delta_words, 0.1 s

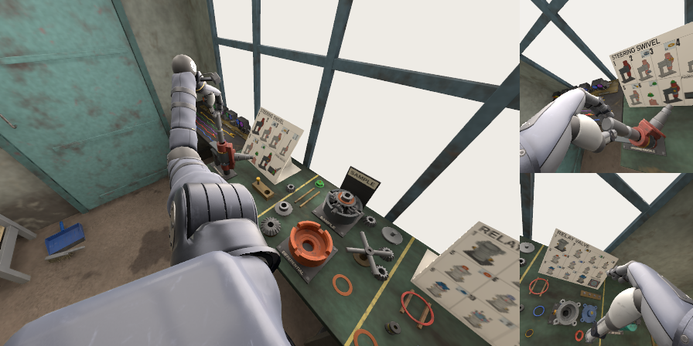R 480 222 -68, 0 100 0, 93 0 38, 96, tips 15 -12 123, 21 106 124, 4 106 125, -13 107 122, -28 104 102. L -190 326 735, 1 100 2, -37 2 -93, 19, tips 15 -30 124, 24 -63 126, 6 -64 125, -10 -43 56, -22 -41 51. Base. Head 68 43. Camera 695, 0 68 73, 100 0 0

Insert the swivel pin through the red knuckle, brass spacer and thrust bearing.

R near 2 tipaway 0 L down 5 near 2 tipaway 0 close 15t506457478i496525490m499522489r500501500l500500501 B500500500
